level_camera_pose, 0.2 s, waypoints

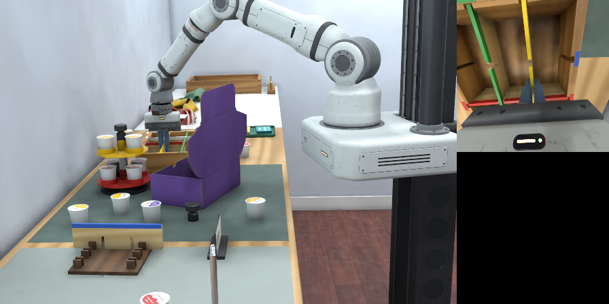R -226 463 1884, 0 100 0, -100 0 0, 4. Base. Camera 509, -1 25 97, 100 3 0
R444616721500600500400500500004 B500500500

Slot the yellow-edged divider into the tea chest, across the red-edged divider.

R444616721500600500400500500023
